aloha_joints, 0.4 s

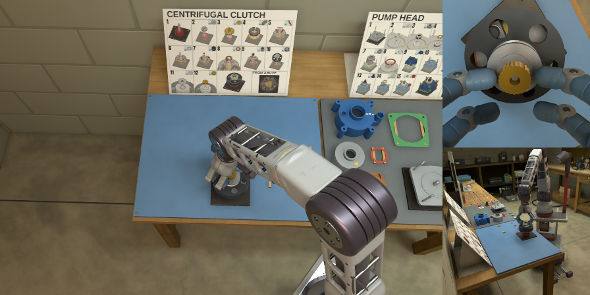R joints 12 17 116 1 46 -105, 762 -97 109, 2 0 -100, -4 100 0, 32, tips 18 -24 131, 18 24 131, -18 24 131, -18 -24 130. Torso joints 346. Base. Camera 518 217 1199, 26 -31 -92, -77 -64 0
[0.213, 0.299, 2.024, 0.010, 0.804, -1.832, 0.25, 0.018, -0.024, 0.131, 0.018, 0.024, 0.131, -0.018, 0.024, 0.131, -0.018, -0.024, 0.130, 0.346, 0.000, 0.000, 0.000]

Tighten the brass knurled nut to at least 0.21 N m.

[0.188, 0.281, 2.053, 0.012, 0.791, -2.699, 0.18, 0.018, -0.019, 0.131, 0.018, 0.019, 0.131, -0.018, 0.018, 0.131, -0.018, -0.019, 0.130, 0.346, 0.000, 0.000, 0.000]
